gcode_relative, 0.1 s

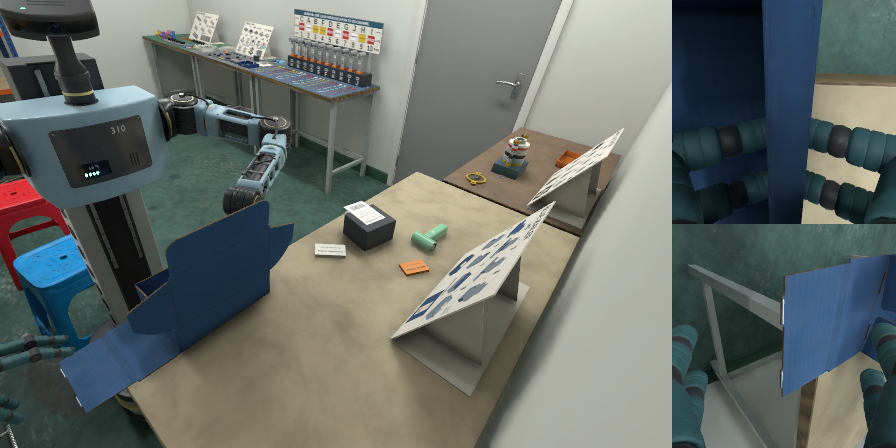R 454 -311 844, 8 62 -78, -2 79 62, 112, tips 18 -66 131, 19 66 131, -19 66 131, -19 -66 131. L 480 129 818, -1 0 -100, -1 100 0, 4, tips 19 10 106, 19 -9 105, -19 -10 105, -19 10 106. Base. Camera 1045 -247 1460, -50 64 -58, 75 65 7

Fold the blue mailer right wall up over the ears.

T1 G91 G1 X2.6 Y-10.4 Z-19.8 A2.7 B0.8 C-0.6 S111.7
T2 G91 G1 X0.0 Y0.0 Z0.0 A0.0 B0.0 C0.0 S0.0
T2 M100 (middle) 0.0 1.1 -0.6
